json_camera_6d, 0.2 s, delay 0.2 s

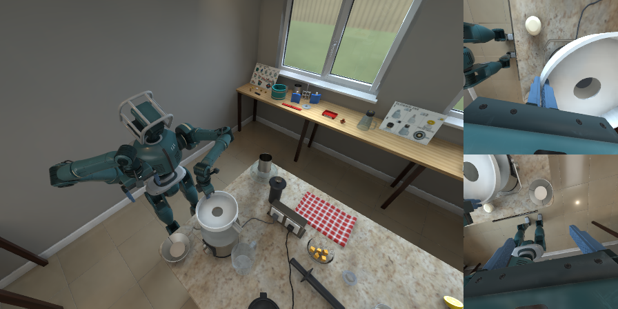R -369 154 829, 3 72 69, -68 52 -51, 110. L -132 222 1040, 3 72 69, 55 56 -61, 5. Base. Camera 1161, -3 -72 -69
{"right": {"position": [-0.369, 0.154, 0.829], "rotation": [0.730, 0.459, -0.507, -0.683, 0.518, -0.515], "gripper": 0.110}, "left": {"position": [-0.132, 0.222, 1.040], "rotation": [0.831, -0.403, 0.382, 0.555, 0.562, -0.613], "gripper": 0.005}, "base": [0.000, 0.000, 0.000]}

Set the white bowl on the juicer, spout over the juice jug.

{"right": {"position": [-0.369, 0.153, 0.829], "rotation": [0.730, 0.459, -0.507, -0.683, 0.519, -0.514], "gripper": 0.110}, "left": {"position": [-0.139, 0.263, 1.040], "rotation": [0.850, -0.382, 0.362, 0.525, 0.569, -0.632], "gripper": 0.000}, "base": [0.000, 0.000, 0.000]}
